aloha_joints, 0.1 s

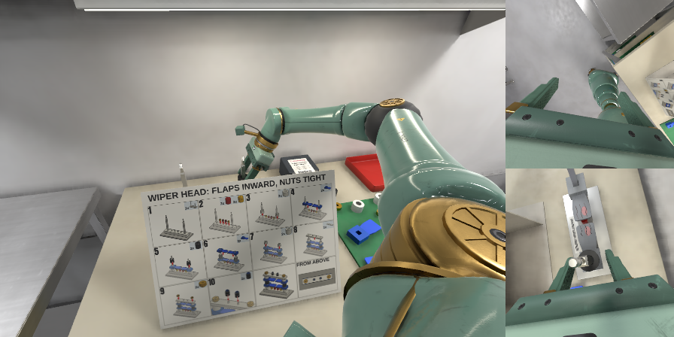R joints 97 73 -110 73 -73 68 -86, 504 -477 126, 29 41 -86, 81 -59 -1, 56. L joints 145 52 -118 98 163 -123 84, 425 303 402, 0 0 -100, 0 -100 0, 110. Torso joints 394. Base. Head -49 35. Camera 106 -66 568, 54 -61 -58, -75 -66 0
[2.528, 0.904, -2.065, 1.714, 2.851, -2.147, 1.466, 1.00, 1.688, 1.271, -1.926, 1.281, -1.276, 1.186, -1.493, 0.51, 0.394, 0.000, 0.000, 0.000, -0.850, 0.619]

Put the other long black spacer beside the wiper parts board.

[2.528, 0.904, -2.065, 1.714, 2.851, -2.147, 1.466, 1.00, 1.678, 1.270, -1.925, 1.278, -1.270, 1.175, -1.495, 0.51, 0.394, 0.000, 0.000, 0.000, -0.848, 0.620]
